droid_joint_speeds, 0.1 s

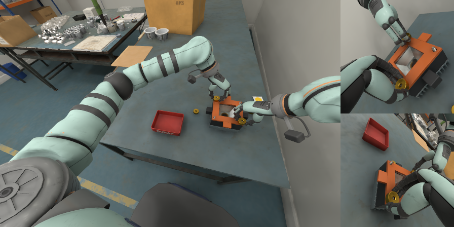R joints 92 71 -76 121 99 -53 23, 488 -99 85, -1 -1 -100, 44 90 -2, 20, tips 12 24 104, 17 56 105, 3 55 104. L joints 86 39 -55 80 121 -83 -14, 572 5 86, 0 1 -100, 3 100 1, 19, tips 12 -23 104, 18 -55 105, 3 -56 105. Torso joints 132. Base. Camera 214 32 465, 49 29 -82, 36 -92 -11

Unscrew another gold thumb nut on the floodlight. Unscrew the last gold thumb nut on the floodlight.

[-0.18, -0.50, 0.41, -0.94, 2.00, -1.31, -2.77, 0.94, 0.000, 0.000, 0.000, 0.000, 0.000, 0.000, 0.000, 0.000, 0.000, 0.19, 0.40, -0.54, 0.99, -1.81, 0.70, 3.14, 0.95, 0.000, 0.000, 0.000, 0.000, 0.000, 0.000, 0.000, 0.000, 0.000, -0.001, 0.000, 0.000, 0.00]
